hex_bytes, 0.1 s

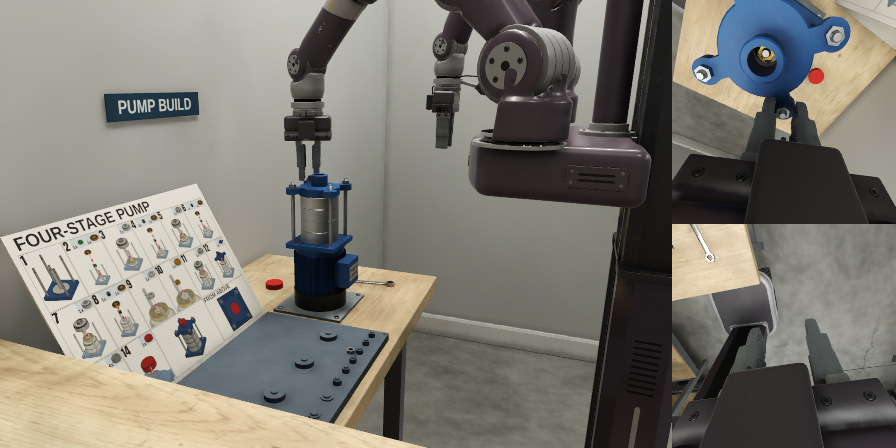R 265 137 1301, -1 100 0, 37 0 93, 44. L -56 185 1111, 1 100 0, -100 1 5, 20. Base. Camera 1180, 0 26 97, 100 0 0

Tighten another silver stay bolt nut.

80080080080080080087180080080080080083EFFF800800800
